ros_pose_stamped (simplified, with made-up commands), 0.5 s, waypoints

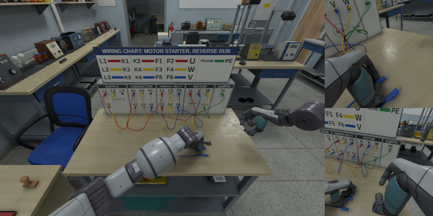R 640 -403 1017, 4 42 -90, 100 -8 0, 13, tips 24 35 133, 26 82 136, 9 54 92. L 677 -239 799, -9 -30 -95, -95 32 -1, 3, tips 24 -40 133, 27 -71 136, 9 -55 93. Base. Head 0 38. Camera 162 0 1519, 79 0 -62, 0 -100 0
right_pose: {position: {x: 0.6404, y: -0.4033, z: 1.0173}, orientation: {x: -0.718, y: -0.661, z: -0.161, w: 0.147}}
right_gripper: {position: 0.0128}
right_thumb: {thumb_x: 0.0238, thumb_y: 0.0348, thumb_z: 0.1331}
right_index: {index_x: 0.0257, index_y: 0.0817, index_z: 0.1357}
right_middle: {middle_x: 0.0088, middle_y: 0.0544, middle_z: 0.0924}
left_pose: {position: {x: 0.6775, y: -0.2393, z: 0.7990}, orientation: {x: 0.576, y: -0.802, z: 0.094, w: 0.125}}
left_gripper: {position: 0.0026}
left_thumb: {thumb_x: 0.0242, thumb_y: -0.0400, thumb_z: 0.1330}
left_index: {index_x: 0.0269, index_y: -0.0714, index_z: 0.1360}
left_middle: {middle_x: 0.0090, middle_y: -0.0546, middle_z: 0.0927}
base: {forward: 0.0000, left: 0.0000, turn_left: 0.000}
head: {pan: -0.001, tilt: 0.663}

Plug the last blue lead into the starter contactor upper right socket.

right_pose: {position: {x: 0.6407, y: -0.4034, z: 1.0170}, orientation: {x: -0.718, y: -0.661, z: -0.161, w: 0.148}}
right_gripper: {position: 0.0132}
right_index: {index_x: 0.0261, index_y: 0.0817, index_z: 0.1359}
right_middle: {middle_x: 0.0088, middle_y: 0.0541, middle_z: 0.0922}
left_pose: {position: {x: 0.6778, y: -0.2392, z: 0.7973}, orientation: {x: 0.576, y: -0.803, z: 0.095, w: 0.125}}
left_gripper: {position: 0.0000}
left_thumb: {thumb_x: 0.0267, thumb_y: -0.0581, thumb_z: 0.1247}
left_index: {index_x: 0.0305, index_y: -0.0546, index_z: 0.1266}
left_middle: {middle_x: 0.0090, middle_y: -0.0540, middle_z: 0.0855}
